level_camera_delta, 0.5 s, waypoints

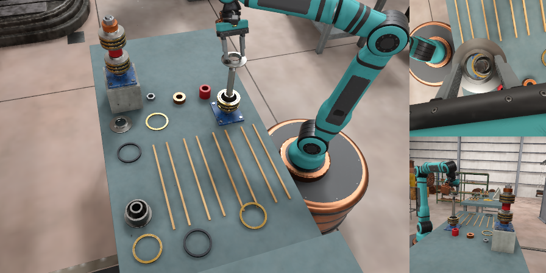R 143 786 1017, 15 87 -46, -95 0 -31, 56. Camera 1111, 3 79 62, 100 -4 0

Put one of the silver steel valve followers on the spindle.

R500555501499501500485
